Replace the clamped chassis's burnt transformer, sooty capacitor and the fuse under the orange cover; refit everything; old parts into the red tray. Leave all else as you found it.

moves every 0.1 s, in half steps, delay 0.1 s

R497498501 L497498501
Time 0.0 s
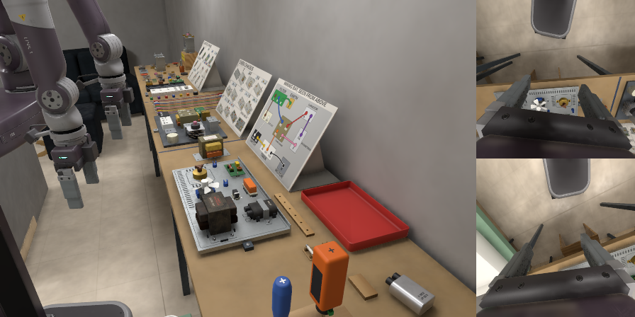C527 R408601413500600500494500600094e394476411 L412588475500600500496500600094e379470486

R497494501 L497494501
R498480499e500482500 L497480501e500482500
R498464499e503466499 L498464499e501466498
R497452501e498456499 L498454499e498456499
R497450501e492452498 L497450501e495454502
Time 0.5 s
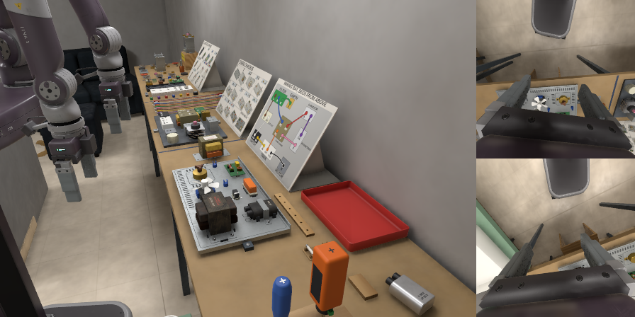C527 R408595413500600500494500600094e393471411 L412583475500600500496500600094e379466486

R498454499e496456500 L497452501e497456501
R498458499e502460501 L497458501e500460500
R499458502e502460501 L498460499e500460500
R499464502e504464502 L498464499e505462498
R497478501e511478501 L497478501e511472496
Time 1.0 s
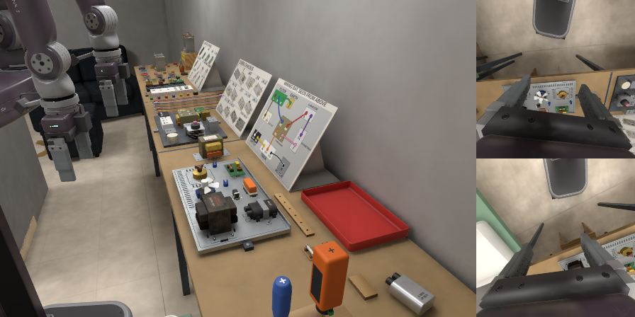C527 R408583413500600500494500600094e392459410 L412571475500600500496500600094e378454486

hold
hold
hold
hold
hold
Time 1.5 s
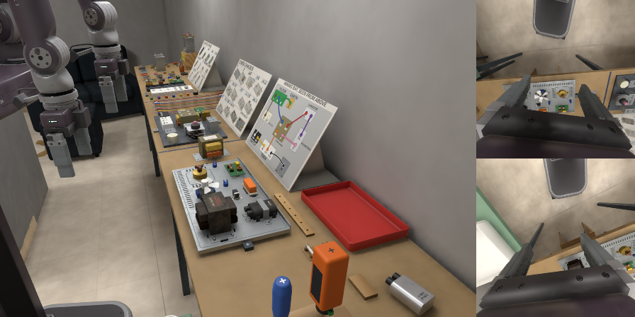C527 R408582413500600500494500600094e394456411 L412569475500600500496500600094e379451486

R498498499 B502499501
B509495505
B519490510
L506500496 B528486514
B537482518
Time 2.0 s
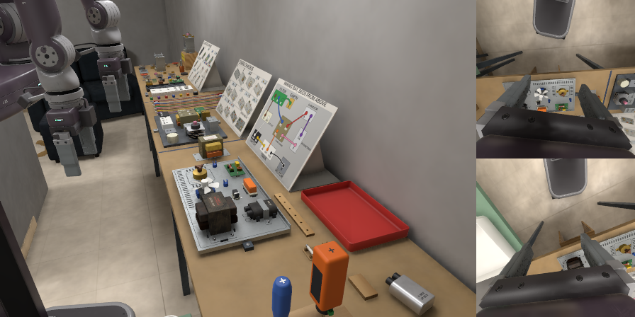C527 R413581412501600500492500600094e398456410 L415569475501600500494500600094e383451485

B545478522
B550475525
B554473528
B557472529
B559472529
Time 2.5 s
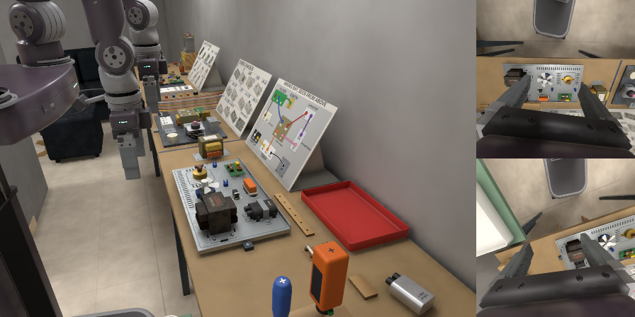C527 R445582409500600500483500599094e428456405 L442569471500600500484500599094e406451479

B558472529
B555473528
B552475526
B546477523
B538481520
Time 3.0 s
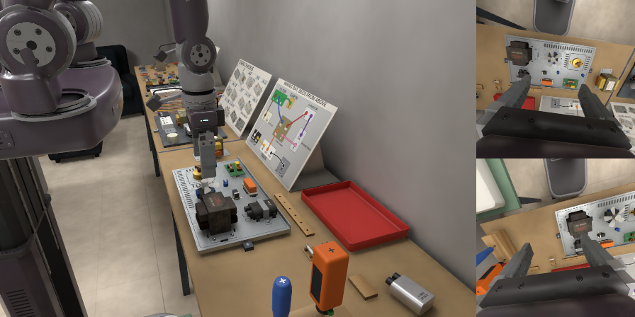C527 R481582409500600500473500596094e464456404 L471569471500600500474500597094e434451474

B530485515
B521489510
B511494506
hold
hold
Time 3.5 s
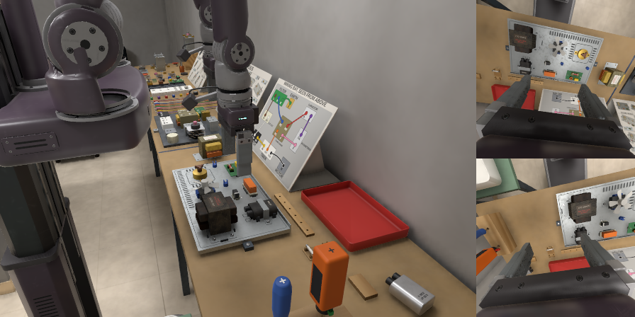C527 R495582410500600500468500595094e481456405 L483569472500600500470500595094e448450473

hold
hold
hold
hold
hold
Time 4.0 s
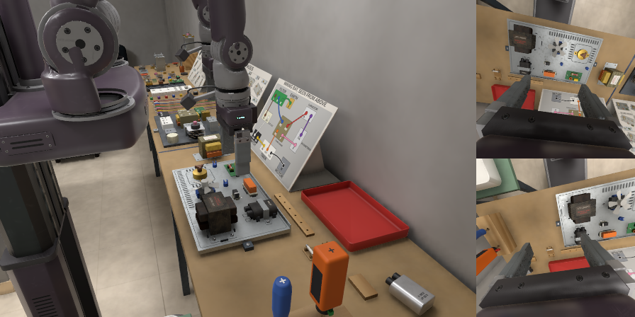C527 R494582411500600500468500595094e481456405 L482569472500600500470500595094e448451473

hold
hold
hold
R513498477500502500500
R527500453500504500500
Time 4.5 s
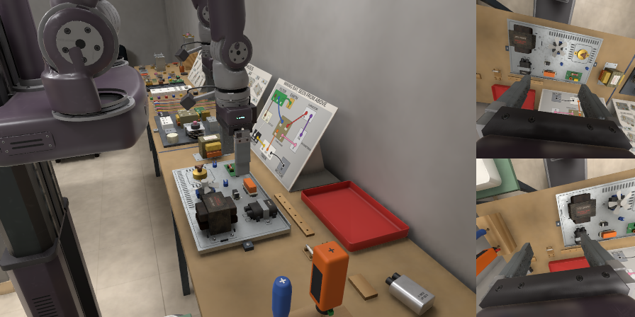C527 R495582410500600500469500595094e481456405 L482569472500600500470500595094e448451473

R538500432500504500500
R547498416500506500486
R551498407500506500500
R552498405498506499500
R551498407498506499500
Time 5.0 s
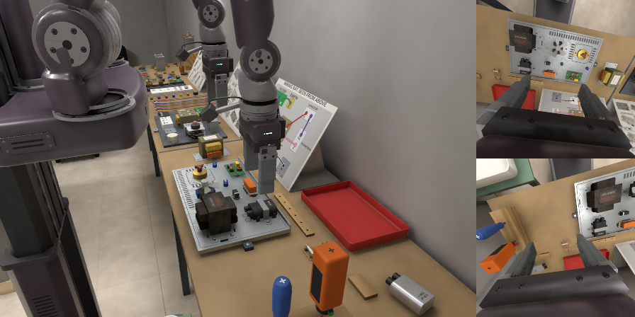C527 R507582389500600501473499596080e487457389 L482569472500600500470500595094e448451473

R551498407498506499500
R551498407496508498500
R551498407496508498500
R550500411498506499500
R547500416498506499500
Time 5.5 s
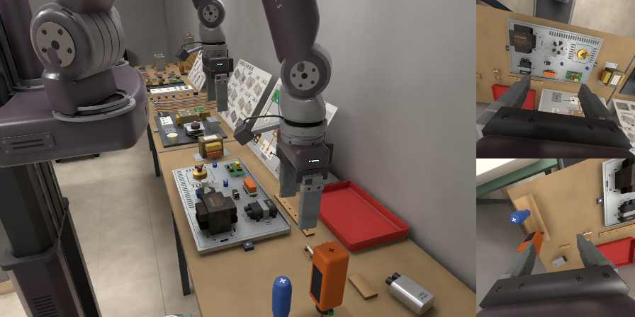C527 R522582364500600501479499598080e492461372 L482569472500600500470500595094e448451473

R537504433
R524506456496502498500
R513502477
R503498495
hold
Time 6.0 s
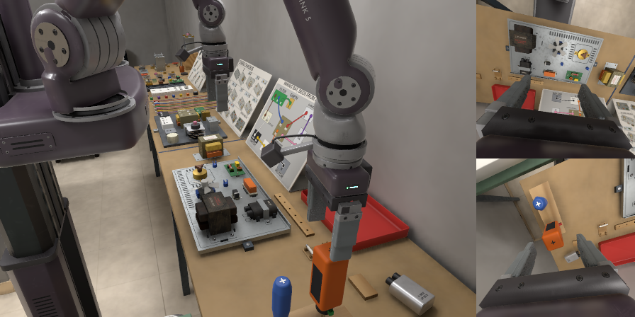C527 R530583350500600500482500598080e495467363 L482569471500600500470500595094e448451473

hold
hold
hold
hold
R496496503
hold
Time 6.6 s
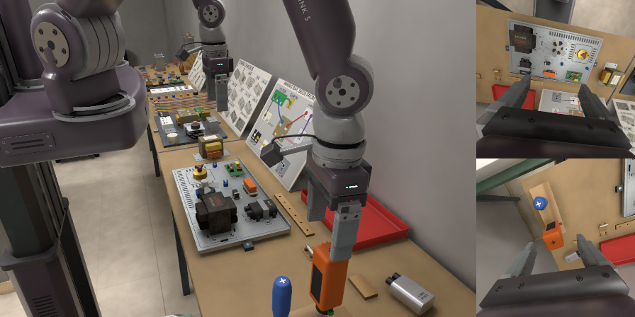C527 R530583350500600500482500598080e495467363 L482569471500600500470500595094e448451473

hold
hold
R502512496500488500500
R508530493500474500500
R508550493500476500500
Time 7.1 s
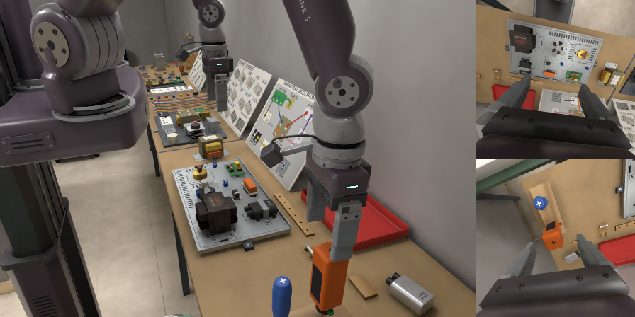C527 R530584350500600500478500598080e495468363 L482569472500600500470500595094e448451473

R504562495500484500500
R501566498500492500500
R497566501
R495552502
R495536502499500497500
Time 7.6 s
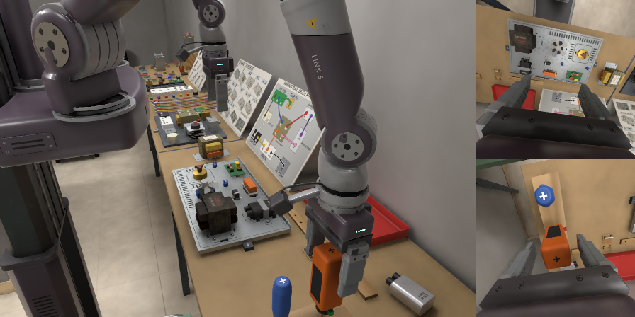C527 R532601349499600501465499594080e502482360 L482569471500600500470500595094e448451473

R497528501
R497524501
R497514501
hold
hold
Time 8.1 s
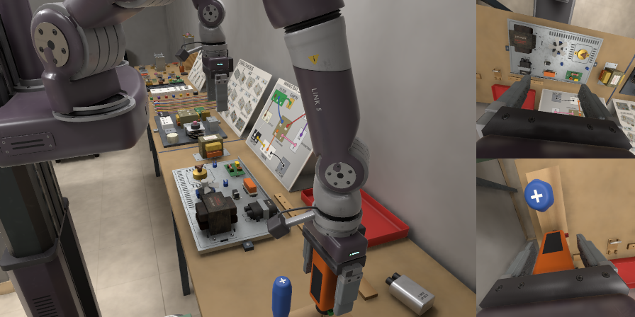C527 R532609349500600500465500594080e505489359 L482569472500600500470500595094e448451473

R496496503500500500460
R496496503500500500460
R497498501500500500460
R497498501500500500460
R497498501500500500490
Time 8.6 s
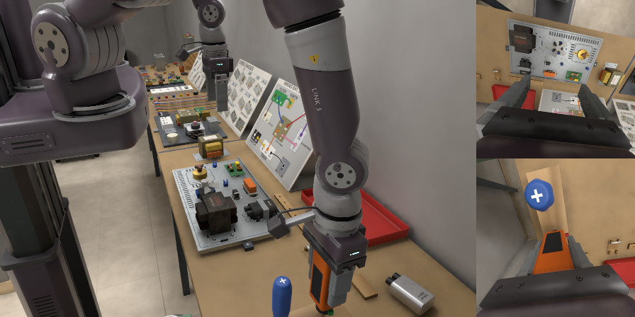C527 R532609349500600500465500594046e505489359 L482569472500600500470500595094e448451473

R497498501500500500490
R497498501500500500490
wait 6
R497482501 L512516484488494492500
R497464501 L525534466477488484500
R499450502 L535544459470484479500
R498442504 L542548454466482475460
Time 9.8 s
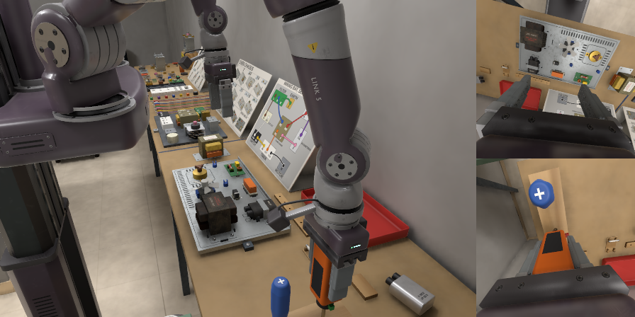C527 R532605349500600500465500594046e504486359 L486574466507599489464513593094e451453474

R496422503 L544550450461482475460
R496404503 L544550446459482476460
R492420534500496500500 L545550444457482475460
R485454573500492500500e490472524 L546548447454480476461e495600506
R482480598500490500500e498480528 L544542455457482479500e515584505
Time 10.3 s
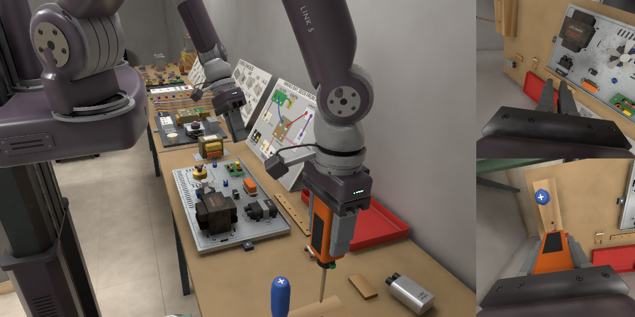C527 R530585354500600500463500593046e497470364 L499589451531585458456552573000e447477476

R480492606500488500500e501482563 L537532465466484483500e525568503
R478494609500488500500e497486570 L521518479479490488500e517542502
R474494609502488501500e497490570 L503504493490496493500
R473494607502488501500e495492571
R475496608502488501500e495496571 L495498502
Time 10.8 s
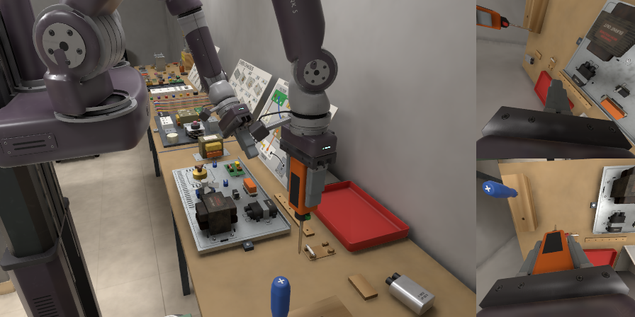C527 R525584383500600499453500588046e496464382 L506596444543571444456571555000e452491476

R478496609502488501500e491498573
R478498609503488499500e488500572
R476498609503488499500e486502571
R477496607502488501500e484504570
R478498605502488501500e483506567
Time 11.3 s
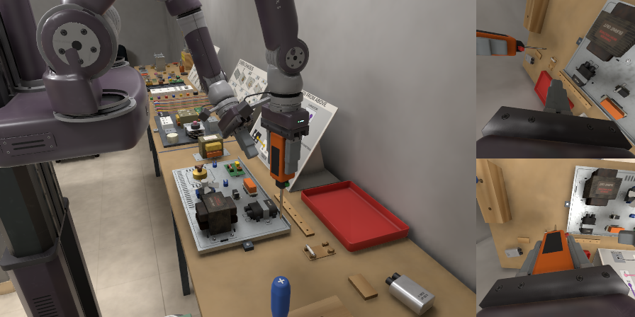C527 R519584412500600499444500583046e493463402 L506596444544571444456571555000e452492476

R478500600503488499500e483510563
R481506582503490499500e488514552
R486514556e496518536 L498498499
R495510529502498501500e499514520
R497502510e501506507
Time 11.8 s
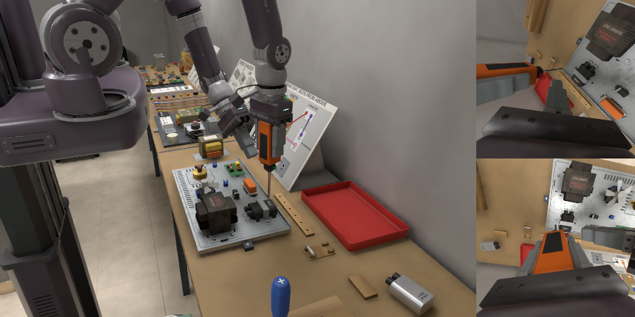C527 R514587434500600500437500578046e489466417 L506596445544571444456571555000e451492476

Re499500502
hold
R498496499
hold
hold
L496498498
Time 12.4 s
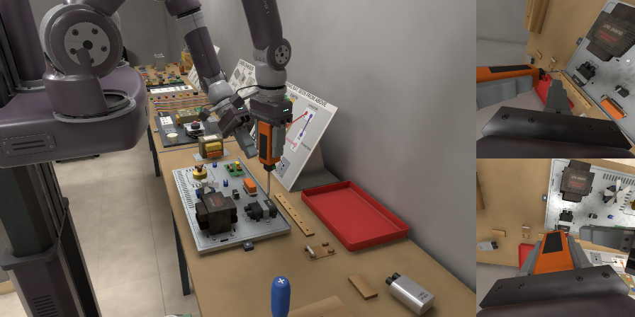C527 R515587434499600500437499578046e489467418 L506596444544571444456571555000e451492476

hold
hold
L509498486
L519500474e521504484
L518500476e526502484
L515500483e520502487
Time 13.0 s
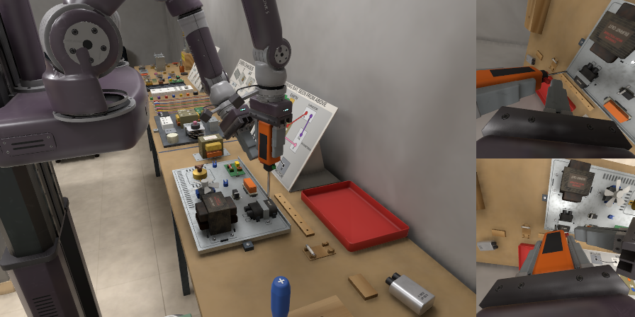C527 R515587434499600500437500578046e489467418 L508596441543571444456571555000e453492475

Re498500499 L511498486e515500492
L509498486e511502490
Le505502494
L496498500
L482498518
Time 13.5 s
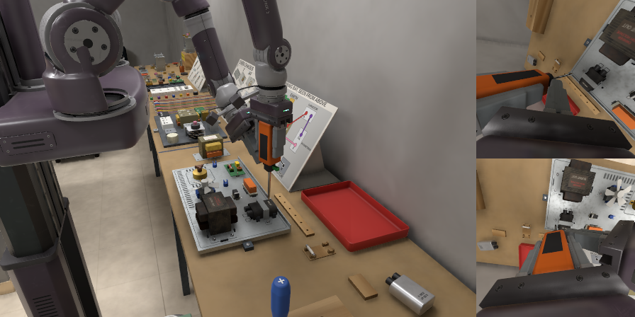C527 R515587434500600500437500578046e489467418 L511596438543571444456571555000e457492472

R498500499 L468498538502500501500
R498512499 L454492558506504501500
R499528497 L446486574513512500500
R497540496 L450474576527522500500
R497546496 L461464572538530500500
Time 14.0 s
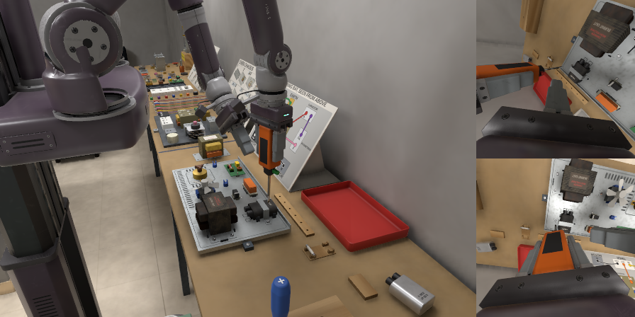C527 R515591434499600500437499578046e491470419 L502594450541573446459568561000e452487480

R498544499 L466460570540534504500
R497534501 L466458570541534507519
R497516501 L466456570540534508500
R498502499 L468456571538534509500
L468456571537532511500
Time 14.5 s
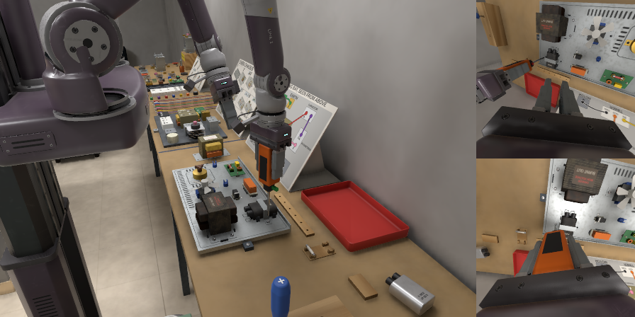C527 R515602434499600500437499578046e495479421 L492583470526590465481540590019e447469484

L465456572536532513500
L465454572534534517500
L467456568532534517500
L470462561527532518500
L476468550523526516500
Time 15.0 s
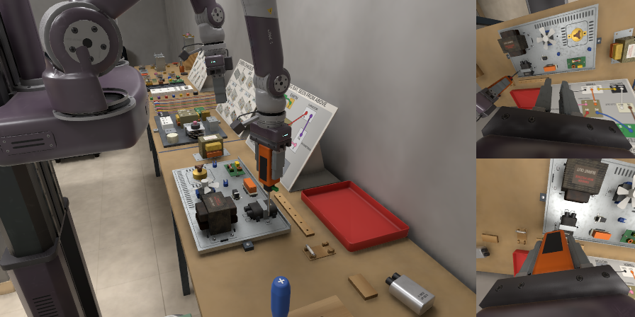C527 R515602434499600500437499578046e495479421 L484571490508599490508509599019e447453487

L485480531515514510500
L493492510
hold
hold
hold
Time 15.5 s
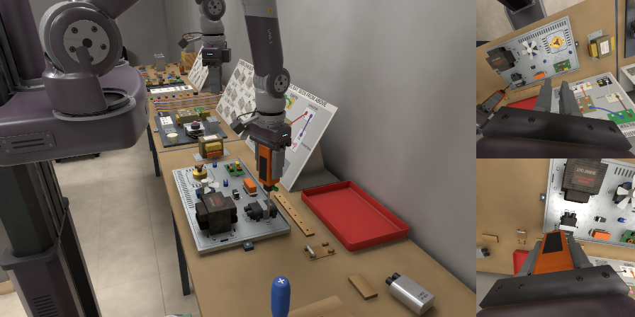C527 R515602434499600500437500578046e495479421 L480567497500600500520500598019e445450486

hold
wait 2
L498500499
L498504499
R499496497e491500496 L498508499e504510502
Re487502494 L498514499e500516500
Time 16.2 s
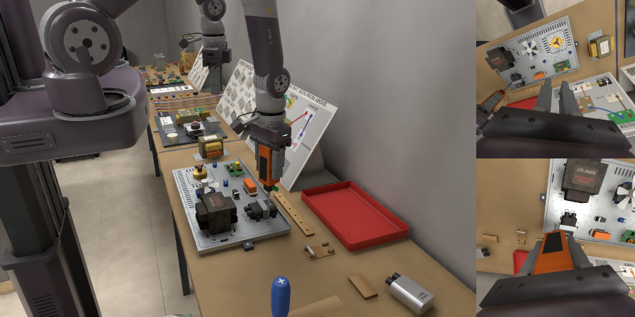C527 R515602434499600500437500578046e495479421 L481567497500600500520500598019e446450487

R496494498e489502495 L496518498e500522500
Re489502495 L498522499e500526500
R498496499e487504494 L498528499e502532501
Re486508493 L498532499e500534500
Re485506490 L498534499e500536500
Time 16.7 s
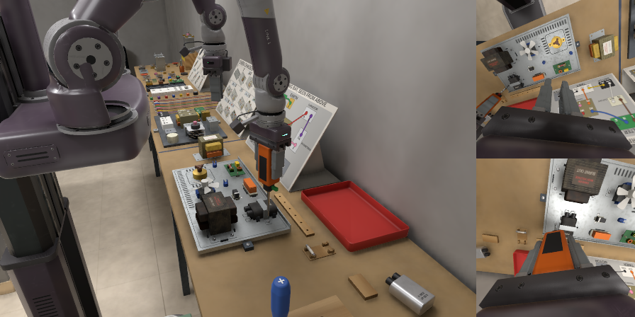C527 R515601434500600500437500578046e492480419 L481574497500600500520500598019e446456487

Re484508492 L496538498e502538501
Re484508492 L496540498e504538502
Re484508492 L498540499e506540501
Re484510492 L498540499e506540501
Re485510490 L498536499e504536502
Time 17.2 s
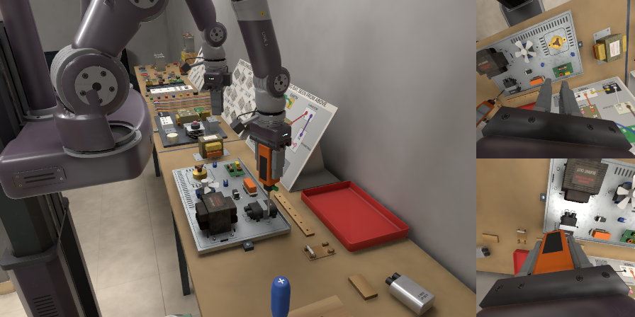C527 R515601434500600500437500578046e488482416 L481585497500600500520500598019e447467487

Re485510490 L498532499e502532501
Re484510492 L496528498e500530500
Re486512493 L496526498e498530499
Re486512493 L499528497e500532500
R498498499e486512493 L498530499e502532501
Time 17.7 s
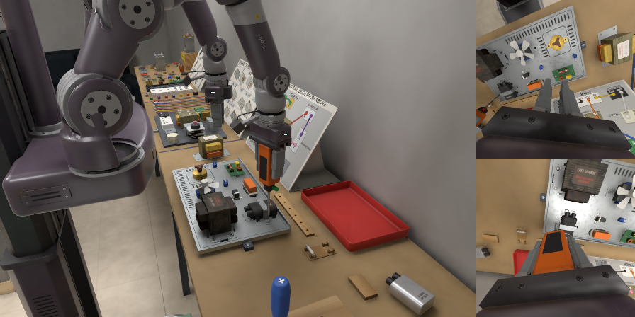C527 R515601434500600500437500578046e484485414 L480594497500600500520500598019e447476487

Re486512493 L498528499e502530501
Re486512493 L498524499e498528499
R498498499e486514493 L498520499e496526498
Re486514493 L498514499e494522499
Re491508496 L496508498e496514498
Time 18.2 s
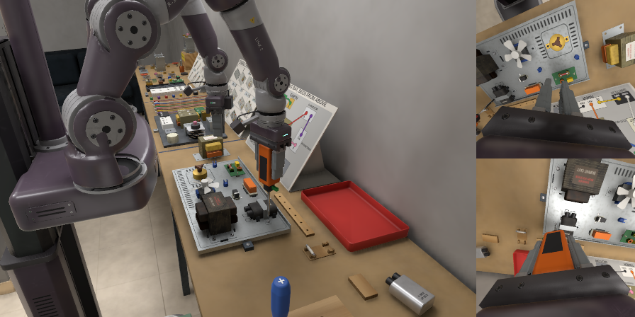C527 R515601434499600500437500578046e480488411 L481602497500600500520500598019e446484487

L498504499
hold
Re500500500 L498500499e502502501
hold
R498498499
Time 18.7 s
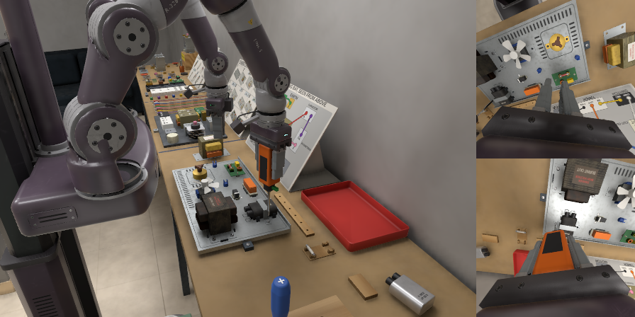C527 R515602434499600500437499578046e479489411 L481603497500600500520500598019e446486487

hold
R498504499
R500514500
R500516500
R498514499
R496510498
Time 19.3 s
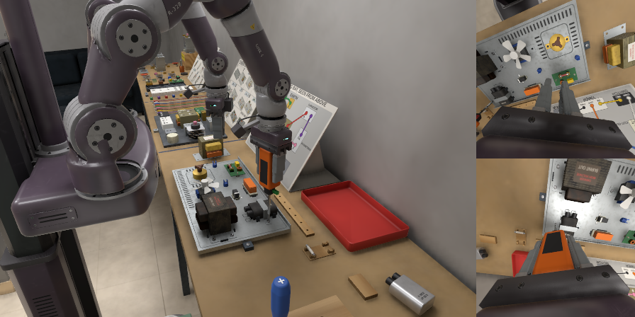C527 R515604434499600500437499578046e480491412 L481603497500600500520500598019e446486487

R499512497499500497500
R499512497
hold
hold
hold
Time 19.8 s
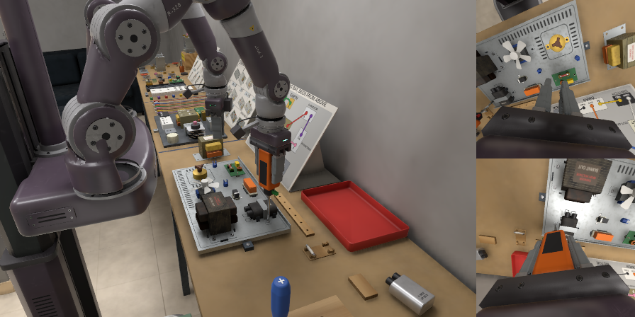C527 R515605434499600500437500578046e481492412 L480603497500600500520500598019e446486487

L501498498
R499514497
R500514496
hold
hold
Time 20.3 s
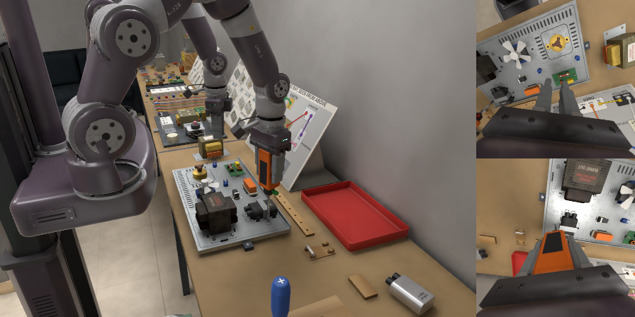C527 R515605434499600500437500578046e480492412 L480603497500600500520500598019e446486487

R503516495
hold
R500516496
R500516496
hold
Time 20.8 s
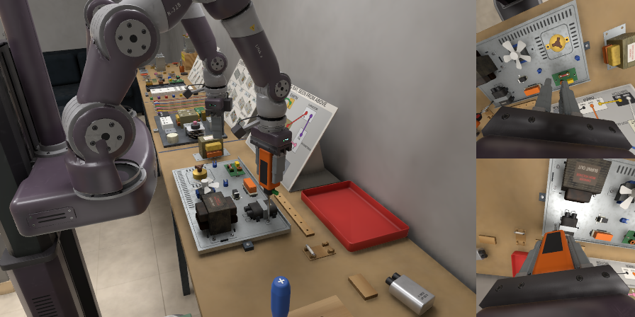C527 R515604434499600500437499578046e481492412 L480603497500600500520500598019e446486487

hold
hold
hold
R502516496
hold
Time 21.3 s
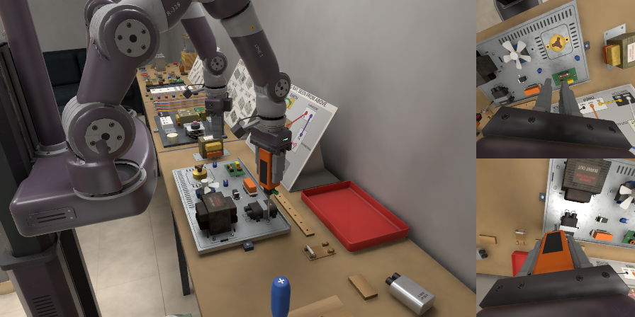C527 R515604434499600500437499578046e480491412 L480603497500600500520500598019e446486487

hold
hold
hold
hold
hold
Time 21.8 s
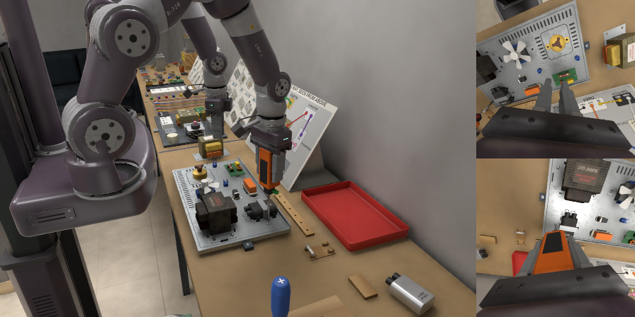C527 R515604434499600500437499578046e480491412 L480603497500600500520500598019e446486487

R500516496
hold
hold
hold
hold
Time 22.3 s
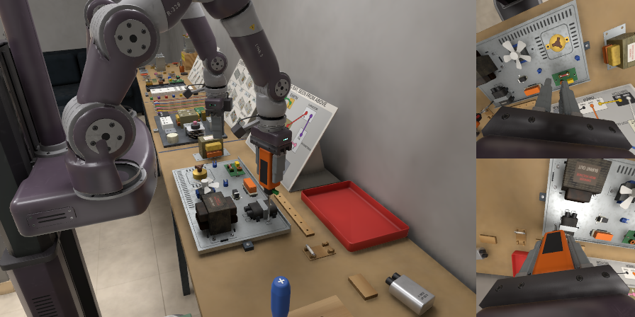C527 R515604434499600500437499578046e480491412 L480603497500600500520500598019e446486487

R500514496
hold
hold
hold
hold
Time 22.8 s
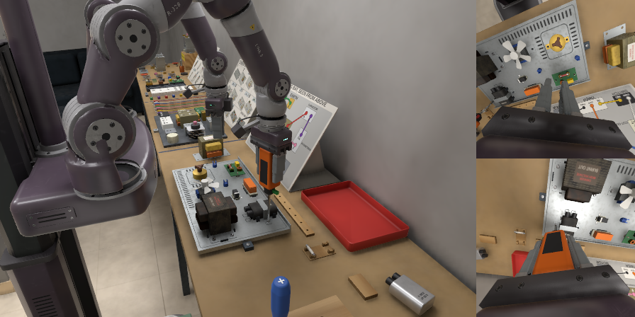C527 R515604434499600500437499578046e480491412 L480603497500600500520500598019e446486487

hold
hold
hold
R500512496
R500508496
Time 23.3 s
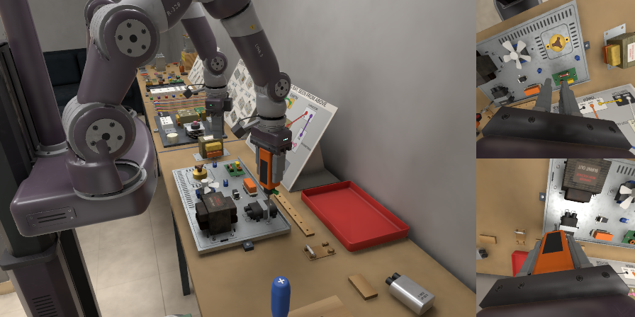C527 R515604434499600500437499578046e480491412 L480603497500600500520500598019e446486487

R500506496
R500504496
hold
hold
hold
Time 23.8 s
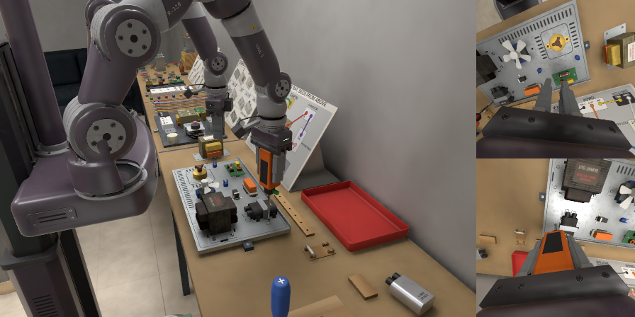C527 R515604434499600501437499578046e480491411 L481603497500600500520500598019e446486487

hold
hold
hold
hold
hold
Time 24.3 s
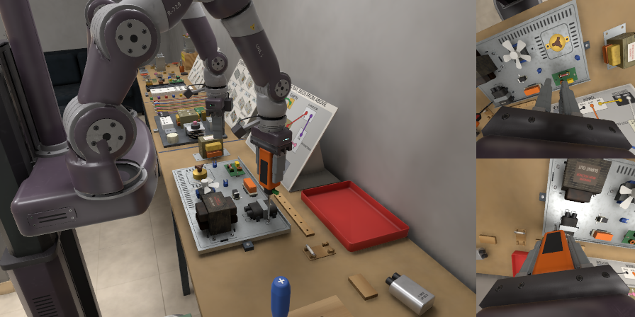C527 R515604434499600501437499578046e480491411 L480603497500600500520500598019e446486487

hold
R499500497
R500492496
R499472493
R494456490499496497500
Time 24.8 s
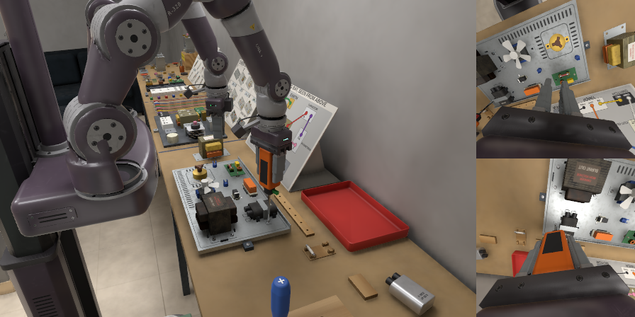C527 R515604434499600500437499578046e480491411 L481603497500600500520500598019e446486487

R477460482500482500500
R463472475500468500500
R455484474500460500500
R452494475500456500500
R452498475500454500500
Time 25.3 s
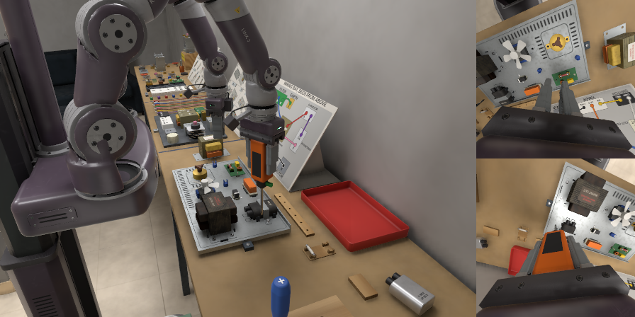C527 R508596429500600500422500562046e472484406 L480603497500600500520500598019e446486487

R450498474499454502500
R449502473499456502500
R448510475500460500500
R454520485500474500500
R465528494499488502500
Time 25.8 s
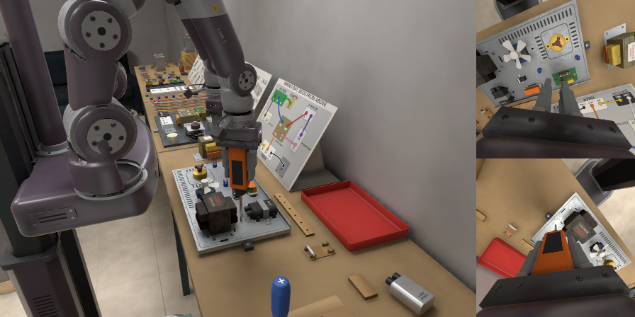C527 R495597422501600501403500524046e465480402 L481603497500600500520500598019e446486487

R481518498
hold
hold
hold
R496506498
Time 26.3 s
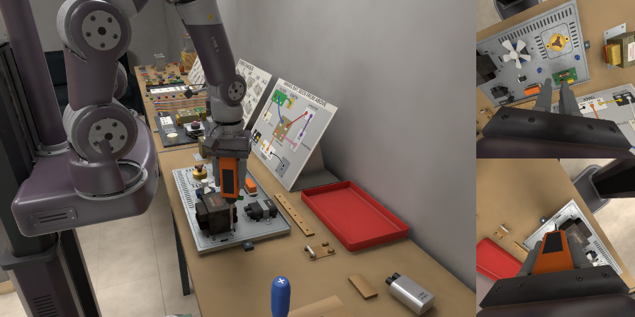C527 R491602421500600500402500519046e465482404 L481603497500600500520500598019e446486487

R497516496
R499516497
R498510499
R498508499
R496510498
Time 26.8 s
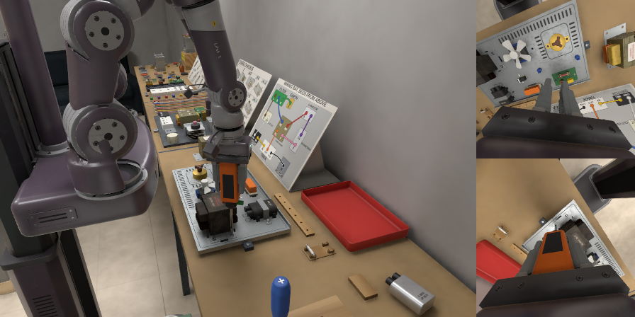C527 R491605421499600500402500519046e468484405 L481603497500600500520500598019e446486487

hold
R498510499500498500500
hold
hold
hold
